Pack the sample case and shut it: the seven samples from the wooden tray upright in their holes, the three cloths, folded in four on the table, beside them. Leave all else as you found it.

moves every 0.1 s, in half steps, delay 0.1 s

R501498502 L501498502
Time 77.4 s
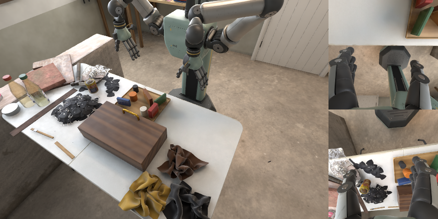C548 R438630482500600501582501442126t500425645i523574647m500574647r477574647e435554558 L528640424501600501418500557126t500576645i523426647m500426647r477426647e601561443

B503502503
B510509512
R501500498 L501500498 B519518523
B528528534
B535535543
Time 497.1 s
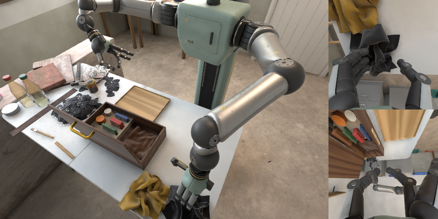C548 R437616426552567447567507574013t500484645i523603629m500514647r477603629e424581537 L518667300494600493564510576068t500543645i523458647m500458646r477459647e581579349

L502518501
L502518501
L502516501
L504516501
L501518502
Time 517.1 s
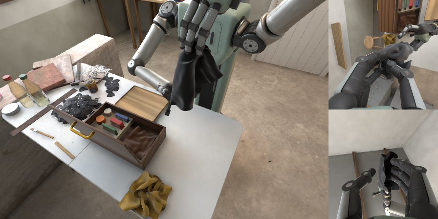C548 R505595351501438421592531477034t500474645i523525647m500525647r477525646e454642462 L514553345458584465546553572000t500505645i523502645m500489648r477504644e612520386

Rt500505500i500495500m500495500r500495500
Rt500505500i500495500m500495500r500495500
Rt500505500i500495500m500495500r500495500
Rt500505500i500495500m500495500r500495500
Rt500505500i500495500m500495500r500495500
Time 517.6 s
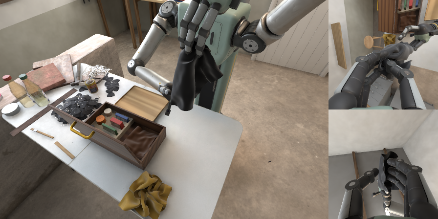C548 R506595351501438421592531477019t500481645i523517647m500518647r477518647e454641462 L514553345458584465546553572000t500505645i523502645m500489648r477504644e612520386

Rt500505500i500495500m500495500r500495500
Rt500505500i500495500m500495500r500495500
Rt500505500i500495500m500495500r500495500
Rt500505500i500495500m500495500r500495500
Rt500505500i500495500m500495500r500495500
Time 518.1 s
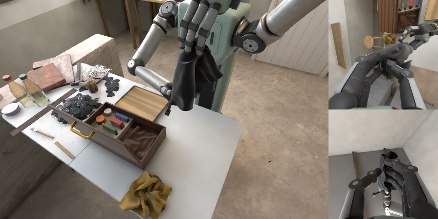C548 R506595351501438421592531477005t500488645i523510647m500511647r477511647e454641462 L514553345458584465546553572000t500505645i523502645m500489648r477504644e612520386

Rt500505500i500495500m500495500r500495500
Rt500501500i500499500m500499500r500499500
Rt500505498i500497499m500497499r500498499
Rt500510496i500495498m500494498r500496498
Rt500512495i500494498m500492497r500494498
hold
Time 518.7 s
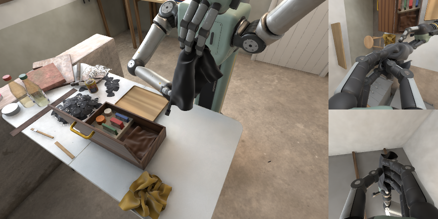C548 R506595351501438421592531477000t500491645i523505646m500508647r477505646e454641462 L514553345458584465546553572000t500505645i523502645m500489648r477504644e612520386

hold
hold
hold
Rt500511495r500499500
hold
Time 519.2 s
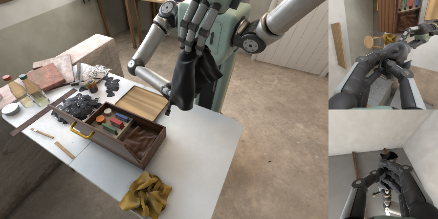C548 R506595351501438421592531477000t500493645i523500645m500510648r477501644e454641462 L514553345458584465546553572000t500505645i523502645m500489648r477504644e612520386

Ri500499500m500490496
R499496504502498501500m500489496 L500500500
R500496506508496500500 L502502494
R499496510516494501500 L504504487500502500500
R498494512522492503500 L503506482502504501500
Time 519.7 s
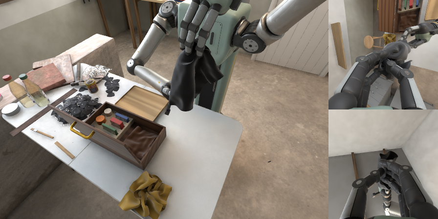C548 R506595352502441420593532479000t500494645i523500645m500511648r477500645e452641462 L514553344458584465546553572000t500505645i523502645m500489648r477504644e612520386

R498492514524492503500 L506508481501504502500
R500494515526490504500 L506510481499504502500
R502492513527490502500 L507512483500504500500
R502492513527492502500 L508514488500504500500
R502492513524492503500e459446519 L508516488500504500500
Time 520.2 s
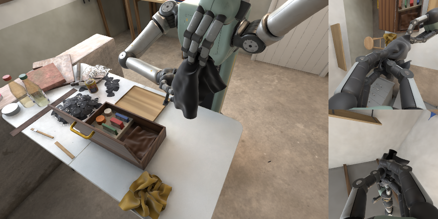C548 R506594354510461409593537494000t500494644i523500645m500511648r477500645e441632469 L516556338457584467548552571000t500505645i523502645m500489648r477504644e614523382

R502490513524490503500 L510518488500504500500
R502490513526490504500 L512518489500504500500
R504492514527490502500 L511518491499504502500
R504492514526490504500 L512520493499504502500
R504492514525490506500 L512522493500506500500
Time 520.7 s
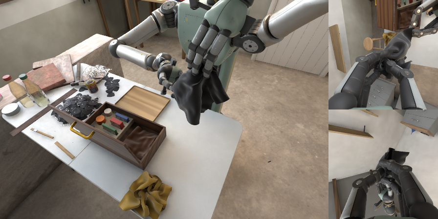C548 R506593357518484403591539511000t500495644i523500645m500511648r477500645e431617474 L518561335455584469550552569000t500505645i523502645m500489648r477504644e618527379

R504490514524488509500 L514522494499508502500e520518489
R504492514524488511500 L514524496499510504500e526522489
R505492512521488513500 L517526499499512504500
R507490512521488513500 L519530499497512503500
R507492512523486513500 L518534501497512503500e529544473
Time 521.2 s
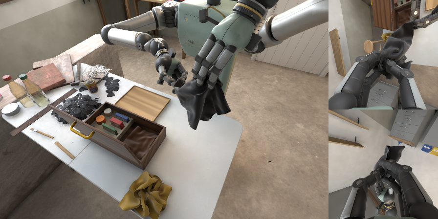C548 R507592360528506404586543528000t500495644i523500645m500511648r477500645e426599477 L522568333451583473555554564000t500505645i523502645m500489648r477505644e625533376

R506490514523486513500 L520536504497512503500e529548473
R506490514521488513500 L521538506499512504500
R508490515521488515500 L522538509499512504500
R510488516521488515500 L522538511497512503500
R510488516521488513500 L524542511497512503500e530554484
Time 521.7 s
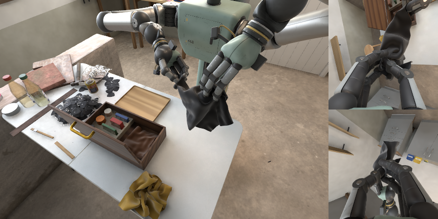C548 R509590363536529412576546546000t500495644i523500645m500511649r477500645e426582476 L528579334445580477559557557000t500505645i523502645m500489648r477505644e635545370

R507490512520490510500 L522538511498510501500e523550486
R505492510514492508500 L517528507499506502500
R502494507508494507500 L508514509
L502504507500502500500
L499498504
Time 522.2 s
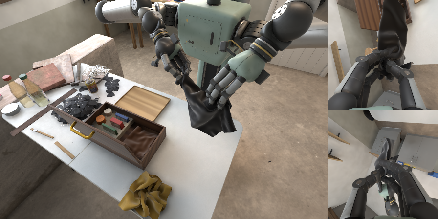C548 R511589366540545420567545559000t500495644i523500645m500511649r477500645e429572474 L532588336442579480562559551000t500505645i523502645m500489648r477505644e642556368

hold
hold
hold
R501498504
hold
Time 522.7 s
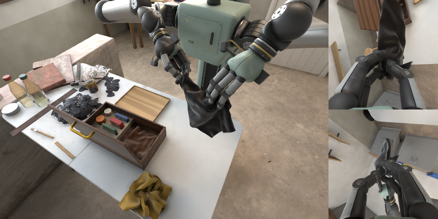C548 R510589366540546421567545559000t500495644i523500645m500511649r477500645e429572474 L532588336442579480563559551000t500505645i523502645m500489648r477505644e642556368

R501498504500500500500 L499500504t500490495i500501500m500510496r500499500
R501496504505498504500 L501504504499502502500t500501498i500491502m500502498r500489502
R505492506510498507500 L503510505t500517500i500482502m500489499r500478503
R508490509517496512500 L506518506499504504500t500524500i500470501m500486498r500468502
R507490511523496513500 L510524509499506504500t500524501m500484500
